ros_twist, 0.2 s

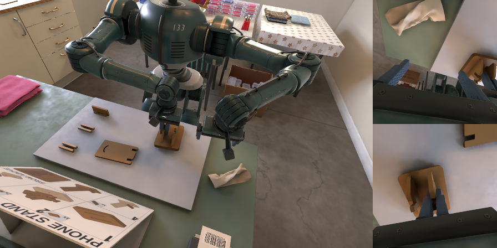R 370 103 875, 0 -6 -100, 13 -99 6, 8. L 399 302 949, -35 -4 -94, 12 -99 0, 110. Base. Camera 803 278 1418, -67 -14 -73, -29 95 9

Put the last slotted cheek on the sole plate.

right_twist: {linear: {x: 0.003, y: -0.006, z: -0.007}, angular: {x: 0.14, y: 0.03, z: 0.02}}
right_gripper: {position: 0.000}
left_twist: {linear: {x: 0.000, y: 0.000, z: 0.000}, angular: {x: 0.00, y: 0.00, z: 0.00}}
left_gripper: {position: 0.110}
cmd_vel: {linear: {x: 0.000, y: 0.000}, angular: {z: 0.00}}
